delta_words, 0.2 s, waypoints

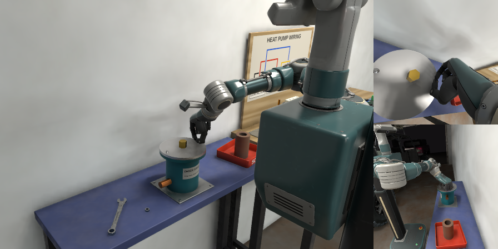R 49 481 1023, 0 100 -2, -37 2 93, 2, tips 18 34 106, 18 58 108, 6 45 62, -10 43 56, -22 42 51. Camera 1407, 1 38 93, 100 -2 0

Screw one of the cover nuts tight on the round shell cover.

R down 1 near 1 cw 13 tipright 1 close 2t500507497i502491494m500499501r500500500l500500500
